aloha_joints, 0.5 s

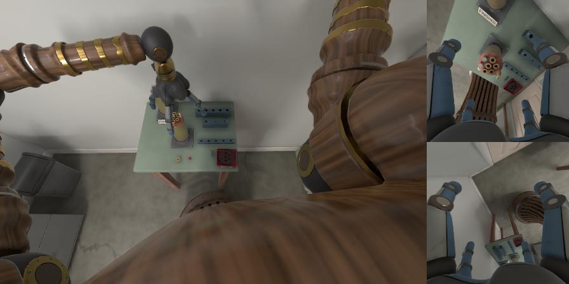R joints 30 107 84 116 72 87 -57, 108 -751 427, 0 0 -100, 0 100 0, 195, tips 0 -110 179, 109 0 179, 0 109 179, -109 0 179. L joints 23 89 -93 115 -92 87 62, 535 -42 269, 0 0 -100, 86 -51 -1, 195, tips 0 109 179, 110 0 179, 0 -109 179, -110 0 179. Torso joints 466. Base. Camera 93 -26 828, 39 -16 -91, -37 -93 0
[0.393, 1.556, -1.628, 2.010, -1.609, 1.527, 1.083, 1.00, 0.000, 0.109, 0.179, 0.110, 0.000, 0.179, 0.000, -0.109, 0.179, -0.110, 0.000, 0.179, 0.527, 1.871, 1.474, 2.033, 1.261, 1.523, -0.996, 1.00, 0.000, -0.110, 0.179, 0.109, 0.000, 0.179, 0.000, 0.109, 0.179, -0.109, 0.000, 0.179, 0.466, 0.000, 0.000, 0.000]

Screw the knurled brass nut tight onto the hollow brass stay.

[0.427, 1.573, -1.609, 2.080, -1.594, 1.537, 1.258, 0.86, 0.000, 0.094, 0.179, 0.092, 0.000, 0.179, 0.000, -0.091, 0.179, -0.092, 0.000, 0.179, 0.527, 1.872, 1.473, 2.034, 1.261, 1.523, -0.997, 1.00, 0.000, -0.110, 0.179, 0.109, 0.000, 0.179, 0.000, 0.109, 0.179, -0.109, 0.000, 0.179, 0.466, 0.000, 0.000, 0.000]
